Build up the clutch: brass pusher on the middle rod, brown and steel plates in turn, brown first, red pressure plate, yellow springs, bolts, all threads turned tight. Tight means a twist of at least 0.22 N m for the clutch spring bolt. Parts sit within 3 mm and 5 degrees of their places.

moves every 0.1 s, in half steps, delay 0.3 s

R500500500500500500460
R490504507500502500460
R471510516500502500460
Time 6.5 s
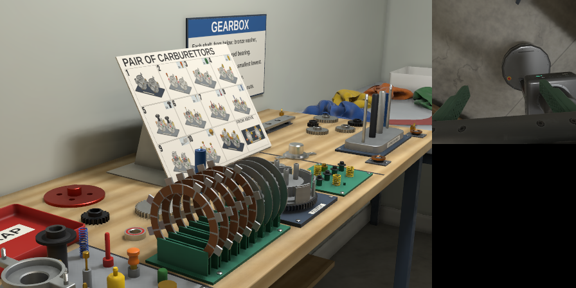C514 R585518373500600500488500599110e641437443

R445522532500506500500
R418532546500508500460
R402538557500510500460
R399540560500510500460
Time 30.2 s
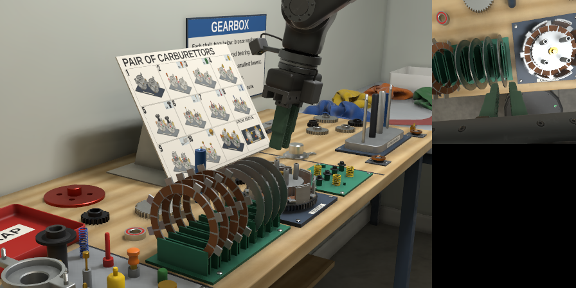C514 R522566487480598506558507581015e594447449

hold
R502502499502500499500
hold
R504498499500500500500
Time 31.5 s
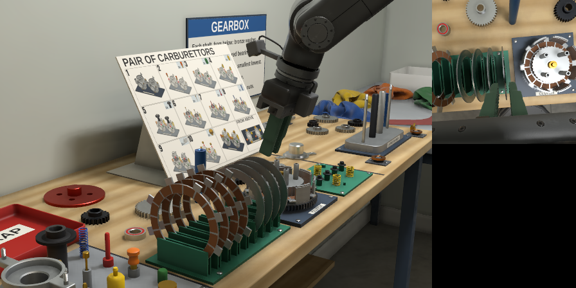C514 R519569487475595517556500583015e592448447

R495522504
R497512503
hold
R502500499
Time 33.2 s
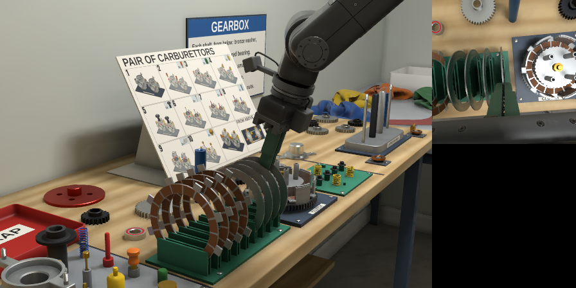C514 R518576489475595517556500583001e586451449

R502460499
R503438503496502499500
R505426509489506497500
R508436527471518494500
R512460542452526491500
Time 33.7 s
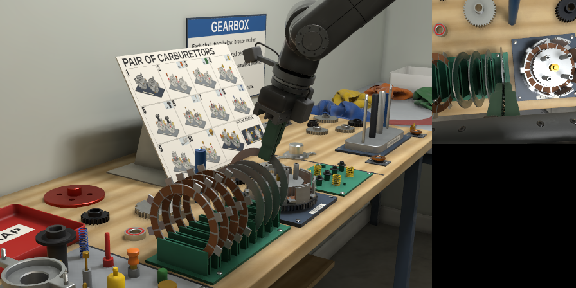C514 R518570489475596516556500583001e589449448

R518482555440530502500
R525498559438534516500
R532504555443536527500
R537508550451536533500
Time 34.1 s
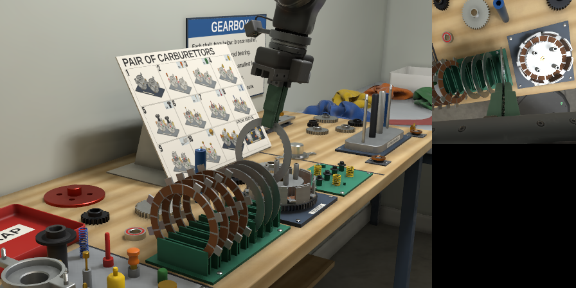C514 R520559496480598493567519572001e594447453

R541508540461538538500
R540510532470542542500
R538512523480544545500
R536514517488546547500
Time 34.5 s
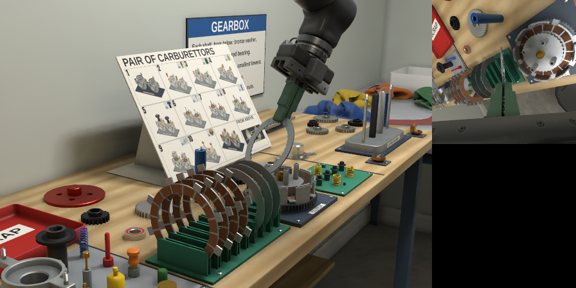C514 R527560508455582465574556537001e597451470

R532518512495548547500
R529520506502550543500
R521526500507552538500
R516528498511550532500
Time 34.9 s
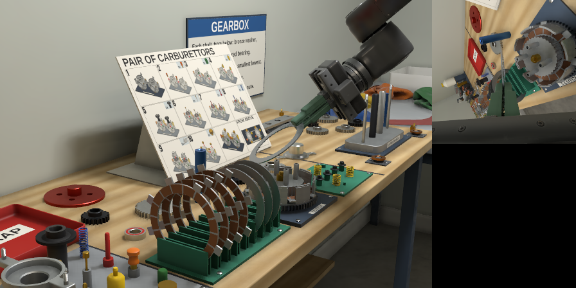C514 R535563513420556477556583505001e606451480

R510530499512538521500
R506528500508522512500
R501520498504508505500
R501512498
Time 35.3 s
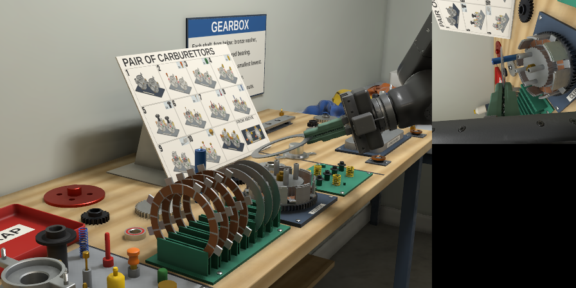C514 R539570513406533512532594494001e608456491

hold
hold
hold
hold
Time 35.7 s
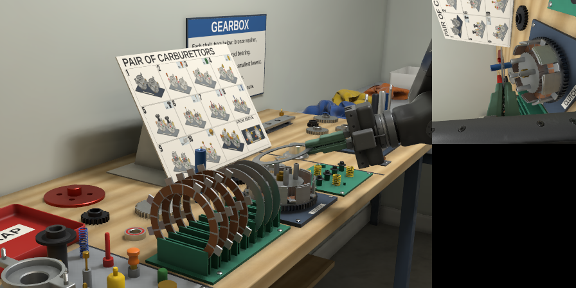C514 R540574513406530519529596494001e606463499

R499498498
R497498497
hold
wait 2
R499508498
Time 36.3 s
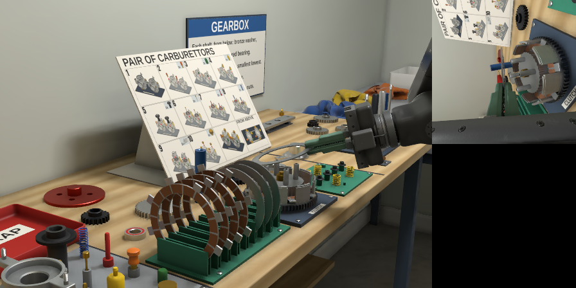C514 R539574513406529518529596494001e605463499

R499518498501502502500
R498528499
R499536496
R499534496
R499528498
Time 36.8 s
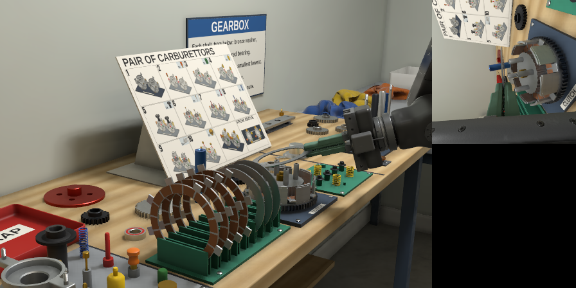C514 R539576513406529519528596494001e604465501

R501522498
R501518498
R504512499
R504506499500498500510
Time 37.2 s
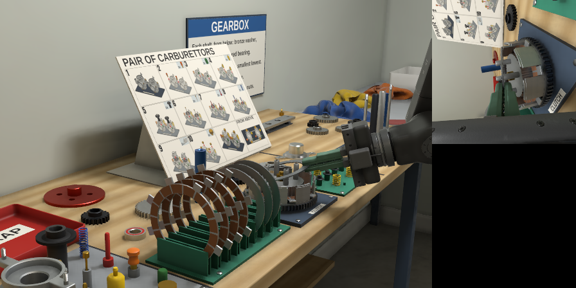C514 R539583513406529519528596494001e601472507

R501500498500498500507
R501496498500500500500
hold
R504496499
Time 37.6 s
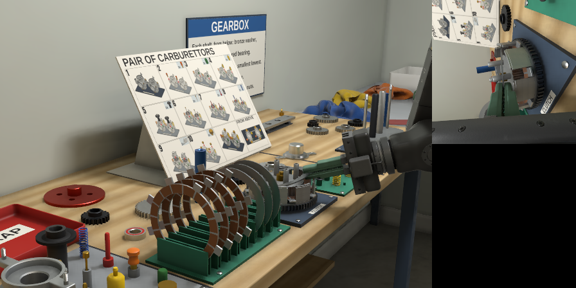C514 R539586513406529519528596494001e600475510

R513494496
R523492493
R527490492
R525490493
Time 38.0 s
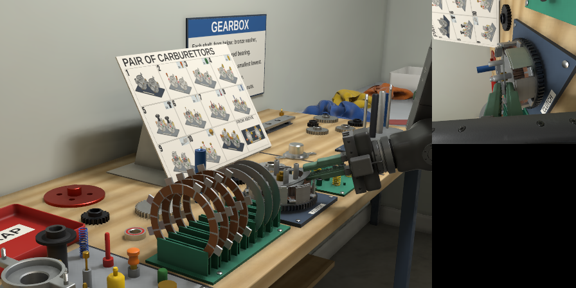C514 R539585513406529519528596494007e601475510

hold
hold
R501500498
R501500498
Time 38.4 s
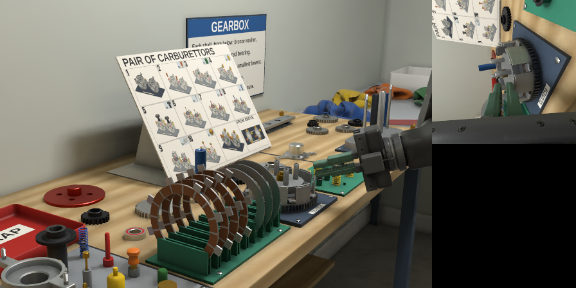C514 R544584512406529519528596494007e605473510

hold
hold
R499484496500498500500
R496468493499494498500
